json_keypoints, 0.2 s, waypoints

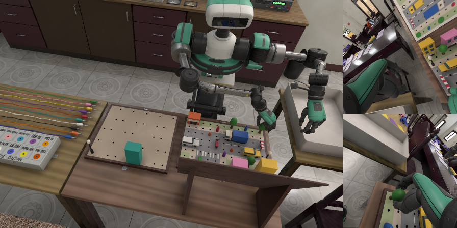R 352 302 878, -1 0 -100, 26 96 -1, 30, tips 14 21 124, 24 65 126, 5 67 125, -10 43 56, -22 42 51. L 457 417 1024, 0 0 -100, -99 -17 0, 25, tips 15 -27 124, 24 -67 125, 7 -67 125, -10 -40 66, -22 -39 60. Base. Camera 1218 -101 1790, -68 -8 -73, -17 98 5
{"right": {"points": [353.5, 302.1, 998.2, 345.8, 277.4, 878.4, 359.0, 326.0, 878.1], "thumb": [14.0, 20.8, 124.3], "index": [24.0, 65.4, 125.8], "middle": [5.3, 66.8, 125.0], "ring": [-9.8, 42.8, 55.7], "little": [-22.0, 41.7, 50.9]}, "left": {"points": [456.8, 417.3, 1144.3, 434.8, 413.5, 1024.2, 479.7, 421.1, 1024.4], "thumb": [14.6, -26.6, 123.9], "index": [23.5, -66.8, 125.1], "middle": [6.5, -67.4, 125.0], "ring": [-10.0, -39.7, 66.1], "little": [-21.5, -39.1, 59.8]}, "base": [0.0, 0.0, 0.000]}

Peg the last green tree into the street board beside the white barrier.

{"right": {"points": [354.2, 302.3, 995.5, 346.3, 276.4, 875.7, 360.0, 326.7, 875.3], "thumb": [14.0, 19.8, 124.3], "index": [23.0, 67.4, 125.8], "middle": [5.3, 68.8, 125.0], "ring": [-9.9, 42.2, 55.9], "little": [-21.6, 41.7, 50.9]}, "left": {"points": [457.2, 417.5, 1144.2, 435.0, 413.6, 1024.1, 480.3, 421.3, 1024.3], "thumb": [14.8, -26.2, 123.9], "index": [23.5, -66.5, 125.1], "middle": [6.6, -67.4, 124.9], "ring": [-10.2, -39.7, 65.7], "little": [-21.2, -39.2, 59.4]}, "base": [0.1, -0.1, 0.000]}
